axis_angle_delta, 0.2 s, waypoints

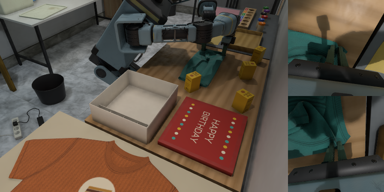R 593 24 16, -1 -3 -100, 32 95 -4, 10. L 468 69 16, 2 -4 -100, 31 95 -3, 10. Base. Camera 341 -1284 683, -16 75 -64, 98 20 0

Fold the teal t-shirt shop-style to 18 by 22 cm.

right position: 0.0 -0.3 -0.4; rotation: -0.11 0.99 -0.04 0.6; gripper: 0.8
left position: -0.1 -0.3 -0.3; rotation: -0.98 0.14 -0.12 0.2; gripper: 0.8
base: 0.0 0.0 0.0
